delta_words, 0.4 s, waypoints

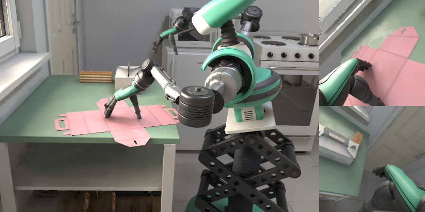R 46 357 1748, 0 100 0, -97 0 25, 96, tips 15 -12 123, 21 106 124, 4 106 125, -13 107 122, -28 104 102. L -117 491 1180, -2 100 0, 99 2 -11, 96, tips 15 13 123, 21 -106 124, 4 -105 125, -13 -107 122, -28 -104 102. Base. Camera 506, 1 36 93, 100 -4 0

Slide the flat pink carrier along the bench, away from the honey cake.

R left 1 L right 16 down 3 near 2 ccw 3 tipright 1t500499500m500505502
